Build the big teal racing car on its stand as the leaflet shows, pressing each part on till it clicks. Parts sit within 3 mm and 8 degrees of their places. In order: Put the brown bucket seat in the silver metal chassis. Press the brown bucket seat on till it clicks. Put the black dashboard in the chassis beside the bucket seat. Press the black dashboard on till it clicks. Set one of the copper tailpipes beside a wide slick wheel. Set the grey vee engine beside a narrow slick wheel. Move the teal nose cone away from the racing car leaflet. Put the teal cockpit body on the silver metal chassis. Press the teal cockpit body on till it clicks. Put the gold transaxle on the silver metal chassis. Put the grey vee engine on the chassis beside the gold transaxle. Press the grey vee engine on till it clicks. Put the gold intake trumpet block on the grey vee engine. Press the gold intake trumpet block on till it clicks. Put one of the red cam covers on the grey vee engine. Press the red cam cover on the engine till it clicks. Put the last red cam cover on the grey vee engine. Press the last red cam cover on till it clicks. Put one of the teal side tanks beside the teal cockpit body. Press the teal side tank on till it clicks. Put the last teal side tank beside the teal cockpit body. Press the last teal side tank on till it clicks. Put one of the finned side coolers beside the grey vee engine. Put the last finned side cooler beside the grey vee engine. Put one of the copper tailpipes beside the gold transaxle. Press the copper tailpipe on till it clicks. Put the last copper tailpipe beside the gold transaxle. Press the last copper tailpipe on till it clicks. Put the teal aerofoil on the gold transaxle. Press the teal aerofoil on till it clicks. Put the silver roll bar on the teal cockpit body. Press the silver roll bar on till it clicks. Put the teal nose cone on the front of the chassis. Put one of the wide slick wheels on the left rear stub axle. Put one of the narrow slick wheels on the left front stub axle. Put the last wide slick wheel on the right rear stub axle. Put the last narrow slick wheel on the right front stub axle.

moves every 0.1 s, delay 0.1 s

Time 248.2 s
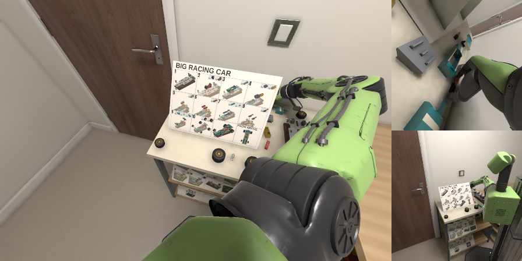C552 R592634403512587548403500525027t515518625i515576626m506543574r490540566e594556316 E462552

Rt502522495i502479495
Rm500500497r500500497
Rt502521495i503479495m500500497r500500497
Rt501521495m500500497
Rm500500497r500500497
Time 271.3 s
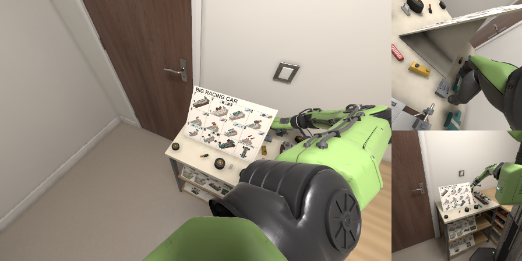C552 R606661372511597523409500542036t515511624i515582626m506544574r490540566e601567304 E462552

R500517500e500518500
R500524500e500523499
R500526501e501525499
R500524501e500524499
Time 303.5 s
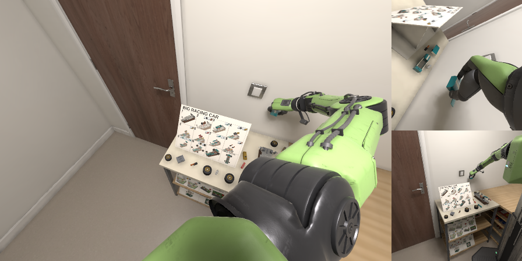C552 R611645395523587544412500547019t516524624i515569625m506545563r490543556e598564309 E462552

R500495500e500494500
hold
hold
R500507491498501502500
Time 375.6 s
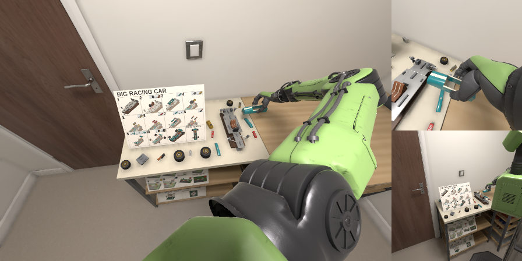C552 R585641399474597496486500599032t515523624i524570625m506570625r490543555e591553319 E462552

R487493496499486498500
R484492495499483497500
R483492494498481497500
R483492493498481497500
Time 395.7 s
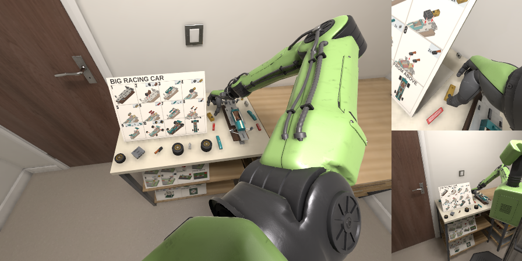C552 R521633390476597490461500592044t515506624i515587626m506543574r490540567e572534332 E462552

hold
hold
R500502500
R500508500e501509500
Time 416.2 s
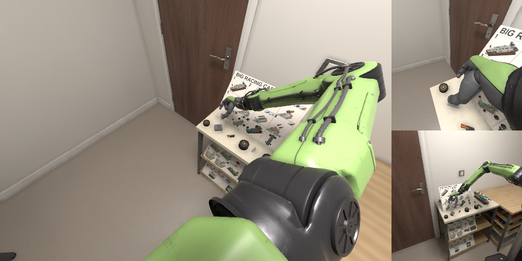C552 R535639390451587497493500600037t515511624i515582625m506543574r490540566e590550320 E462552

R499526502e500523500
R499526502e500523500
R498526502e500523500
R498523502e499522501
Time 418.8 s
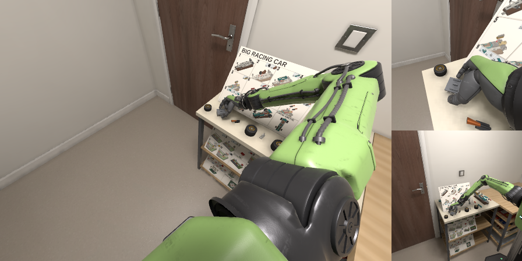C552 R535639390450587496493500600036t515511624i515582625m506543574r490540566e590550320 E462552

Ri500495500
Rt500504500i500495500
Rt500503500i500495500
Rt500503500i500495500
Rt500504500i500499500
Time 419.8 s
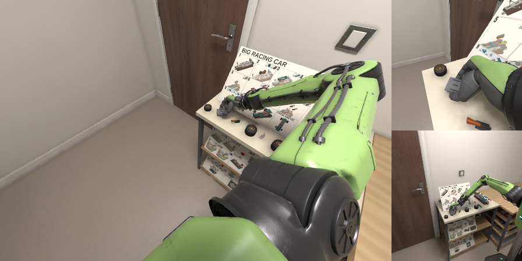C552 R535639390450587496493500600022t515521624i515572625m506543572r490540564e590550320 E462552

Rt502520495m500500497r500500497
Rm500500497r500500497
Rt502517496i503483496m500500497r500500497
R499498500t501509499i502491499m500500497r500501497
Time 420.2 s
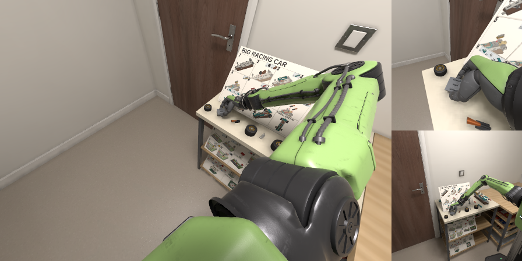C552 R535639390450587496493500600022t515521624i514572625m506543568r490540560e590550320 E462552

R499495500m500500497e500495500
R500490500m500500497r500501498e500490500
R500485500m500501498r500501498e500484500
R500480499e500480500
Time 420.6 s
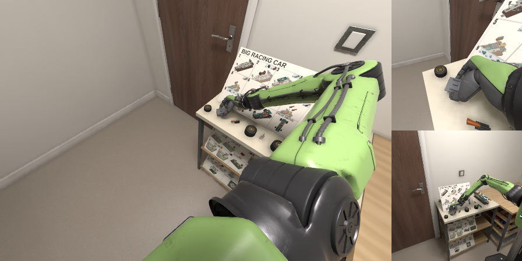C552 R535638390450587497493500600023t515520625i515573625m506543564r490542557e590549320 E462552

R500475499e500477500
R500471499m500501499r500501499e499475501
R501470499e499475501
R501473498e499476501
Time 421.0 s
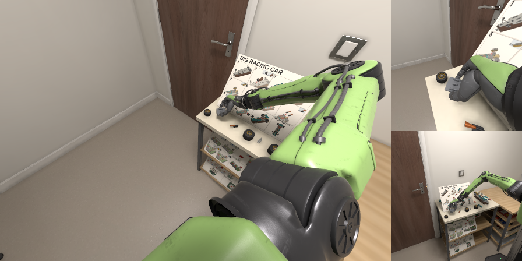C552 R534638391450586496492500600023t515520625i515573625m506545563r490543556e590548321 E462552

R501474498e500476500
R501474497e500477500
R501474497e500477500
R501473497e499476501
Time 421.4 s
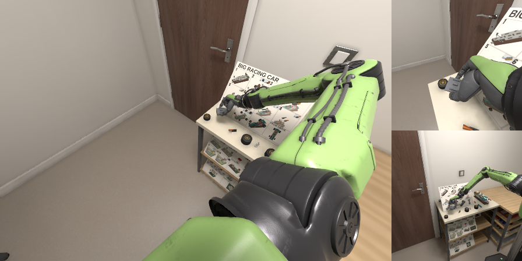C552 R534638391449586496492500600024t515520625i515573625m506545563r490543555e590548321 E462552

R501473498e499476501
R501474498e499476501
R501475497e500477500
R501474497e500477500
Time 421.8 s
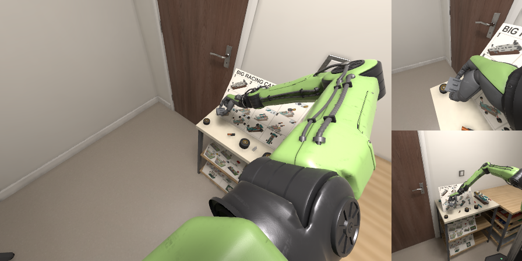C552 R534638391450586496492500600024t515520625i515573625m506545563r490543555e590548321 E462552

R501474498e500477500
R501474498e499476501
R501474498e499476501
R501473498e499476500
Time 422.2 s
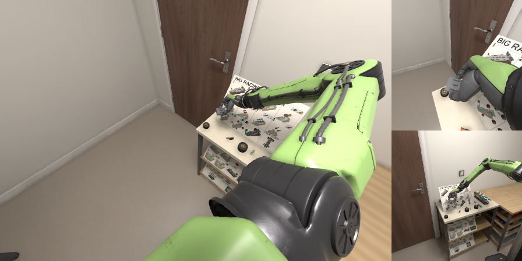C552 R534638391450586496492500600024t515520625i515573625m506545563r490543555e590548321 E462552

R501473498e500476500
R501475497e500477500
R501478497e500477500
R501482497e500480500
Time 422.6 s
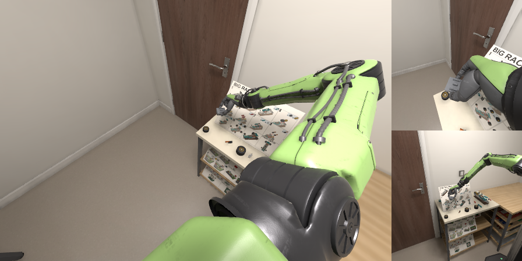C552 R534638391450586496492500600024t515520625i515573625m506545563r490543555e590548321 E462552

R500488499e500487500
R500495500e500494500
hold
hold
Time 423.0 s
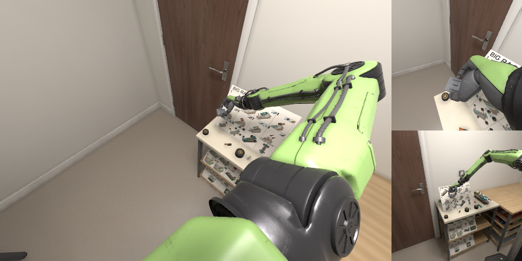C552 R535639390450587497493500600024t515520625i515573625m506545563r490543555e590550321 E462552

hold
hold
B497500498
B488500492
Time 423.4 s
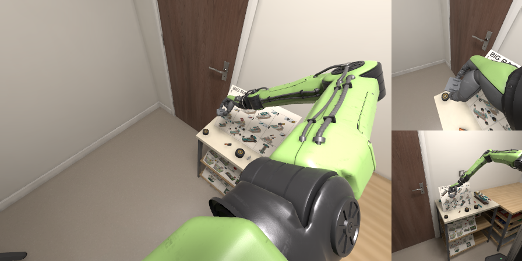C552 R535639390450587496493500600024t515520625i515573625m506545563r490543555e590550320 E462552

B473500481
B457501471
R505497495 B446502463
B442502460
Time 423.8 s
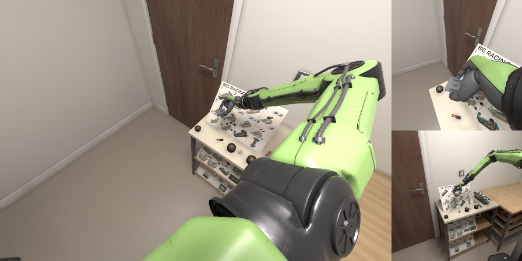C552 R535639390450587496493500600024t515520625i515573625m506545563r490543555e590550320 E462552

B445502462
Rt502510498i500491498 B452502468
B464501476
B480501488
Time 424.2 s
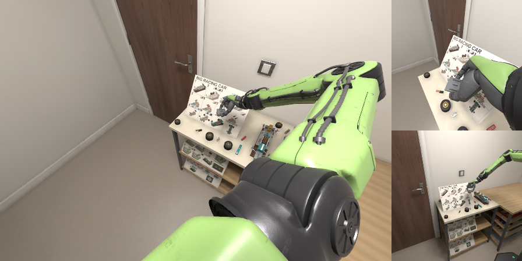C552 R535638391450586497493499600023t515520624i515573625m506545563r490543555e589550321 E462552

R496501502
hold
R496501503
hold
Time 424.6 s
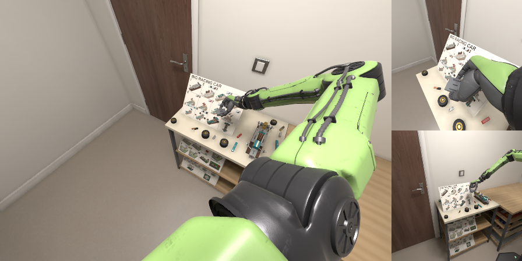C552 R535639390450587496493500600023t516521624i514573625m506545563r490543555e591550320 E462552

hold
hold
hold
Rt500510498
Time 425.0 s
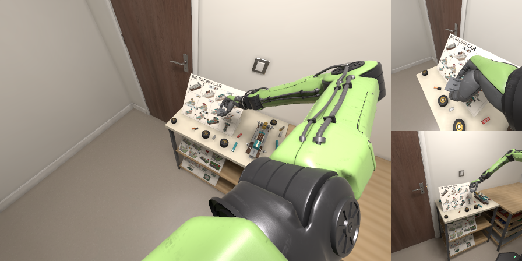C552 R535638390450587497493500600023t516521624i514573625m506545563r490543555e590550321 E462552

hold
hold
R507495508503504500500
R514491519505508501500
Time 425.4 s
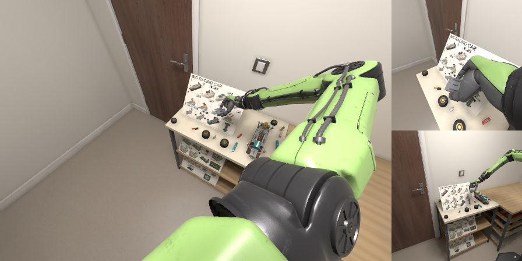C552 R535638392450587499495498600023t515521624i514573625m506545563r490543555e590550320 E462552

R522488529508512501500
R528485533509515501500
R533483534510517501500
R535483532510517502500t499509499i502490499
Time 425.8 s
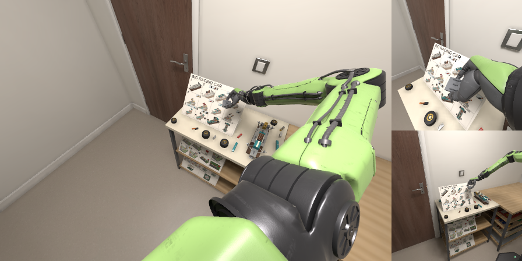C552 R547632405450585519515487598023t515521624i514573625m506545563r490543555e593554317 E462552

R536484529510517502500t499510498i502489498
R537485527509518502500t500512498i502488498
R539487524508518502500t501514497i502487497
R539488521508518502500t502515497i502486497
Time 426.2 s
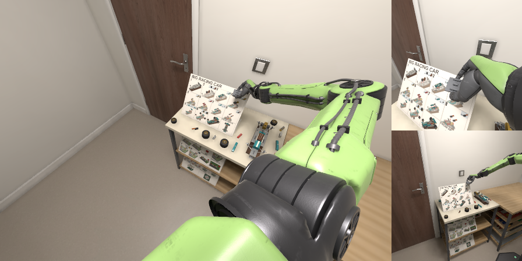C552 R562625418455579541539476589023t514520624i515572625m506545563r490543555e595559315 E462552

R540489517508518503500t502516497i502485497
R541491514507519503500t502518496i502483496e501518494
R541494511506519503500t502519496i502482496e500516496
R540496509505519503500t503521495i502481495
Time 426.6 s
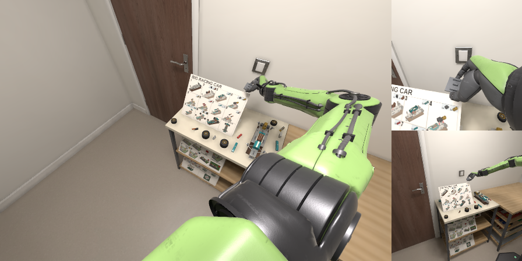C552 R580622425466573559562470573023t514521624i516572625m506545563r490543555e595566313 E462552

R540498506505519504500t502519496i501483496
R539501503504519504500t502513498i501489498
R538505500504519504500t502509499i501492499
R536507498503519504500
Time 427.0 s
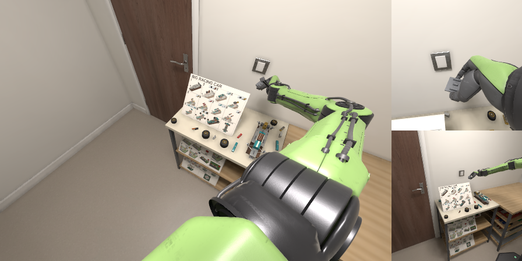C552 R597622427479568571580471552023t514520624i515572625m506545563r490543555e594573311 E462552

R534509495502519505500
R532511493502519505500t501510498
R530515490501520505500
R527518488500520505500
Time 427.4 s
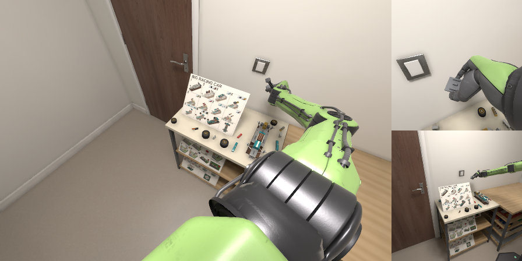C552 R611628424495565576593476527023t515521624i515573626m506545563r490543555e591581311 E462552

R523521486499519506500
R520523485499519506500
R516526483498518506500
R512528481497518506500
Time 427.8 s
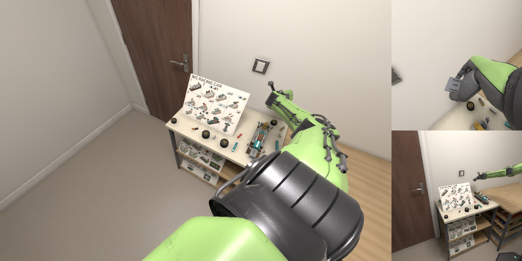C552 R621638418509567574599486501023t515521624i515573626m506545563r490543555e586588312 E462552

R507531479496518507500
R501532478495518507500
R495533478494517507500
R491534477493517508500
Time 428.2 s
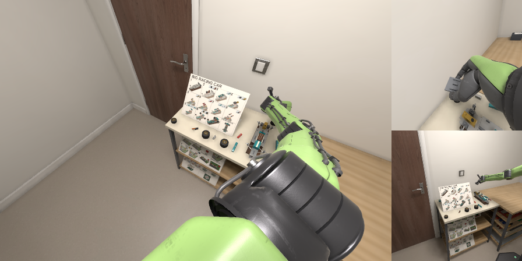C552 R622652409520573565597495477023t515521624i515573626m506545563r490543555e578595314 E462552

R486535477493517508500
R481534477492516508500
R478530479492513507500
R479524482493511506500t501510498i501489498
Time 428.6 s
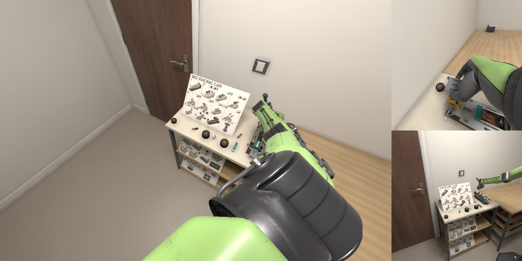C552 R615666399524582552590502456023t515521624i515573626m506545563r490543555e568600318 E462552

R482517486494508504500t501511498
R486512490496505503500
R493506495498503502500t501509498i500491498
hold
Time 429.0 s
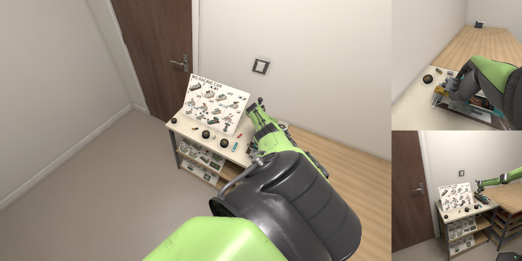C552 R610672395524586545586503448023t515521624i515572626m506545563r490543555e564601319 E462552

Ri501491498
hold
hold
hold
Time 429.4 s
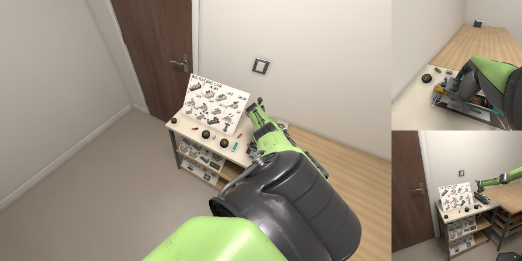C552 R610672395524586545585503448023t515520624i515572625m506545563r490543555e563601320 E462552

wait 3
R500501499
R500502498499500500500
R500503498
hold
hold
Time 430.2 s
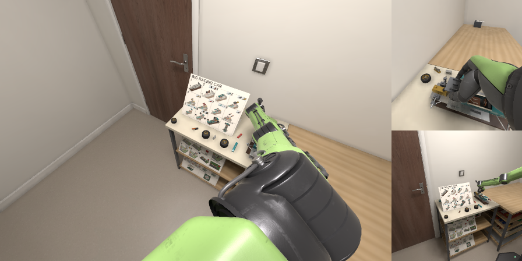C552 R610673394523587544586503448023t515520624i515572625m506545563r490543555e563601320 E462552

hold
R500502500e501503499
R500508500e501510499
R500516500e501517500
R500521501e500521500
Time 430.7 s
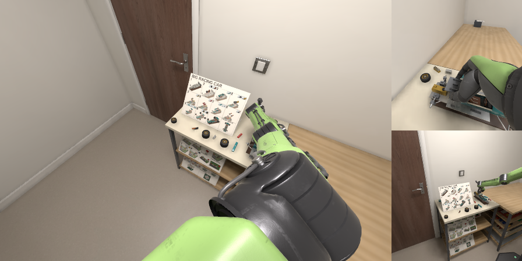C552 R610672394524587544585503448023t515520624i515572625m506545563r490543555e563602320 E462552

R500521501e500521500
R499515501e500516500
R499506500e500507500
hold
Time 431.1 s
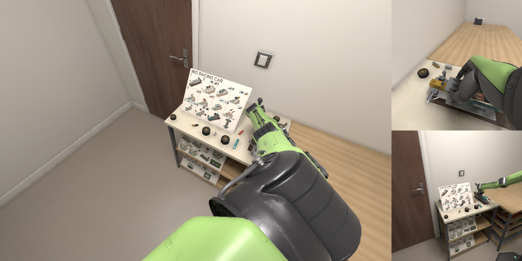C552 R610672394524587544585503448023t515520624i515572625m506545563r490543555e563601320 E462552

R500499499
hold
hold
R500501500
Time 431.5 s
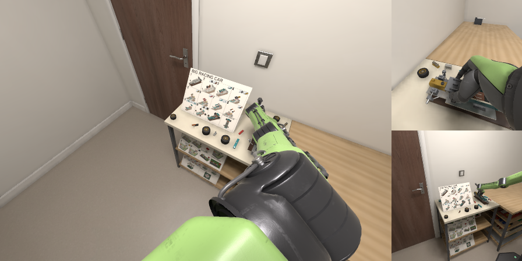C552 R610672394524587544585503448023t515520624i515572625m506545563r490543555e563601320 E462552

R500503500
R499506500
R500505500
R500502500
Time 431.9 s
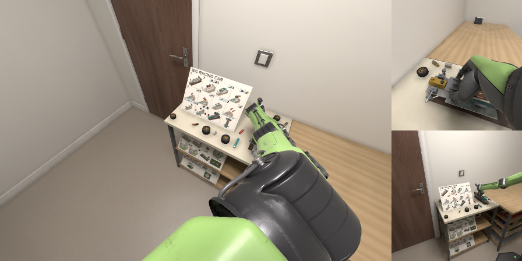C552 R610672394524587544585503448024t515520624i515572625m506545563r490543555e563601320 E462552

hold
hold
hold
Rt500508499i500494499
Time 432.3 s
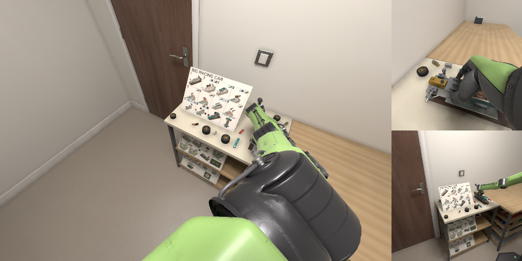C552 R610672394524587544585503448024t515520624i515572625m506545563r490543555e563601320 E462552

Rt500503500i500498500
Rt500499500i500501500
Rt500498500i500502500
Rt500497500i500503500
Ri500503500
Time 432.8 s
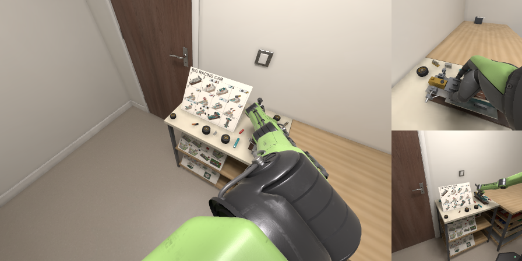C552 R610672394524587544585503448027t515518624i515574625m506545563r490543555e563601320 E462552

Rt500498500
Rt500499500i500502500m500499504r500498504
Rm500499506r500499505
Ri500501500m500500506r500499505
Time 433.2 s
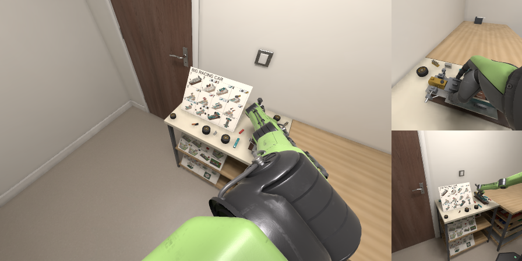C552 R610672394524587544585503448030t515516624i515577625m506544565r490542557e563601320 E462552

Rm500500506r500499506
Rm500500505r500499505
Rm500499504r500499504
R500499500r500500502
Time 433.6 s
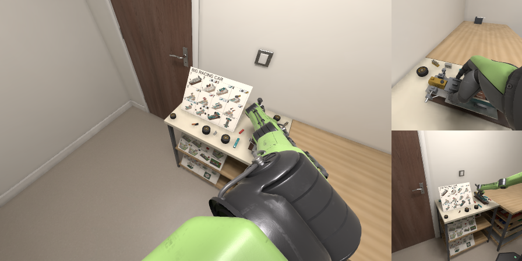C552 R610672394524587544585503448030t515516624i515577625m506544572r490541564e563601320 E462552

R500495500m500500501e500495499
R500489500m500500501r500500501e500489499
R500485500e500484499
R500488499e500487499
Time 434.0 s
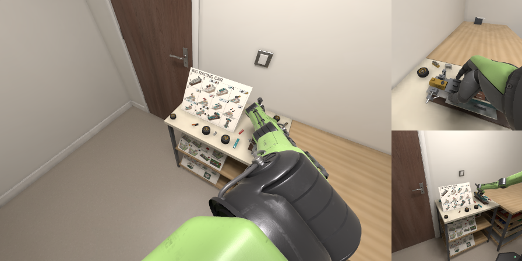C552 R610672394524587544585503448030t515516624i515577625m506544574r490540566e563600320 E462552

Re500494499
hold
hold
hold
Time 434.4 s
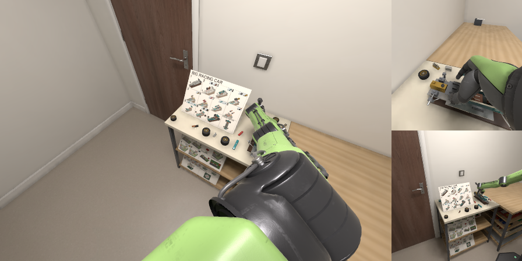C552 R610672394524587544585503448030t515516624i515577625m506543574r490540566e563601320 E462552

hold
Rt500507500i500493500
Rt500512500i500488500
Rt500512500i500488500
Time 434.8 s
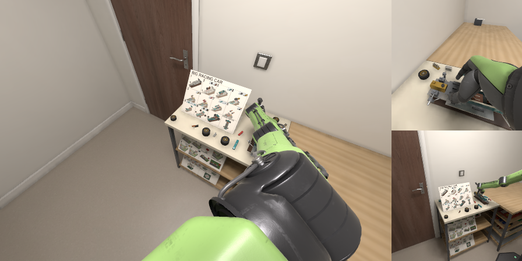C552 R610672394524587544585503448022t515521624i515572625m506543574r490540566e563601320 E462552

Rt500511500i501490500
Rt500503500i500495500
Rt500503500i500496500
Ri500497499
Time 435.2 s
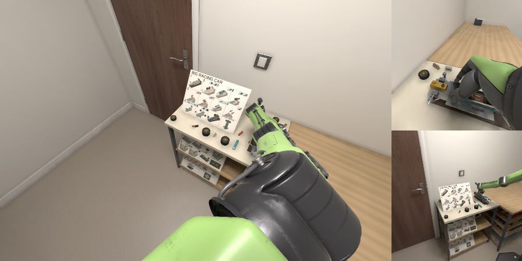C552 R610672394524587544585503448008t515530624i515562626m506543574r490540566e563601320 E462552

Rt500508498i501492498m500500498r500500498
Rt500501500i500499500m499500500r500499500
Rt500507498i501493498m500500499r500500499
Rt500498501i500504501m500500501r500500501
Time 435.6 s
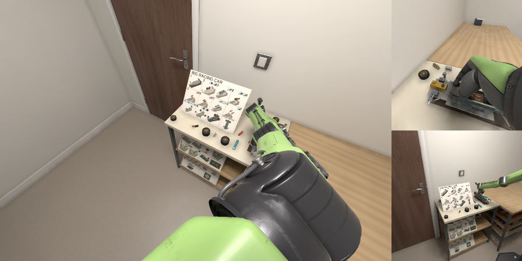C552 R610672394524587544585503448002t515534624i516558625m506543574r490540565e563601320 E462552

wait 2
Ri499502501
hold
R499501500
R499502500
